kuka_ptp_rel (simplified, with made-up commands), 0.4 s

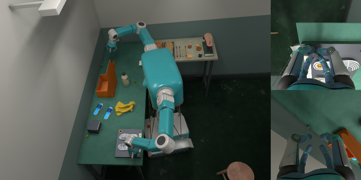R joints 4 91 16 117 -99 95 136, 381 -525 270, 29 -19 -94, 35 93 -8, 34, tips 0 -24 123, 23 0 123, 0 24 123, -24 0 123. L joints 37 92 -62 118 -101 62 71, 330 453 36, 0 1 -100, 85 53 1, 7, tips 0 9 121, 11 0 122, 0 -12 121, -9 0 121. Torso joints 391. Base. Camera 207 1134 1598, 1 -64 -77, -98 15 -14

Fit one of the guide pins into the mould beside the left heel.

R: PTP_REL {A1 4.73, A2 -3.41, A3 -11.59, A4 -7.88, A5 -6.46, A6 -9.42, A7 -16.25}
R: GRIP(33.8)
L: PTP_REL {A1 0.55, A2 1.77, A3 0.82, A4 1.95, A5 0.56, A6 0.85, A7 0.77}
L: GRIP(12.1)
L: SET_thumb({thumb_x 0.0, thumb_y 27.8, thumb_z 19.7})
L: SET_index({index_x 40.0, index_y 1.0, index_z 33.6})
L: SET_middle({middle_x 0.0, middle_y -39.0, middle_z 31.7})
L: SET_ring({ring_x -37.8, ring_y 0.0, ring_z 32.4})
